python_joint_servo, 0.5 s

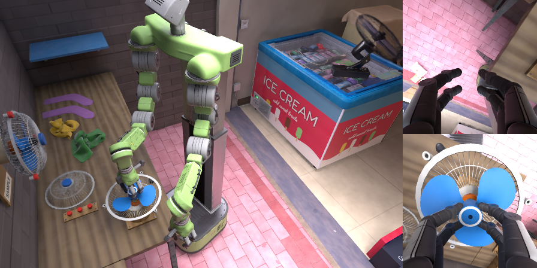R joints -41 11 45 58 119 149 65, 447 122 186, 0 0 -100, -9 100 0, 25, tips 19 -19 146, 18 22 146, -18 21 146, -18 -20 146. L joints 35 -22 75 49 135 127 -162, 409 424 125, 0 -1 -100, 13 -99 0, 30, tips 18 23 147, 18 -23 147, -18 -23 146, -18 23 147. Torso joints 814. Base. Camera 717 860 1196, -51 -53 -68, -72 69 0
right.servo_j([-0.717, 0.184, 0.783, 1.013, 2.073, 2.605, 1.129])
right.gripper.move(0.025)
right.move_thumb(0.019, -0.019, 0.146)
right.move_index(0.018, 0.022, 0.146)
right.move_middle(-0.018, 0.021, 0.146)
right.move_ring(-0.018, -0.020, 0.146)
left.servo_j([0.603, -0.386, 1.303, 0.857, 2.354, 2.222, -2.833])
left.gripper.move(0.030)
left.move_thumb(0.018, 0.023, 0.147)
left.move_index(0.018, -0.023, 0.147)
left.move_middle(-0.018, -0.023, 0.146)
left.move_ring(-0.018, 0.023, 0.147)
torso.move(0.814)
base.move(0.000, 0.000, 0.000)

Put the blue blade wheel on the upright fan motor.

right.servo_j([-0.717, 0.205, 0.681, 1.055, 2.147, 2.513, 1.205])
right.gripper.move(0.011)
right.move_thumb(0.018, -0.006, 0.141)
right.move_index(0.020, 0.003, 0.139)
right.move_middle(-0.016, 0.002, 0.139)
right.move_ring(-0.016, -0.004, 0.140)
left.servo_j([0.603, -0.382, 1.301, 0.854, 2.355, 2.221, -2.832])
left.move_middle(-0.018, -0.023, 0.147)
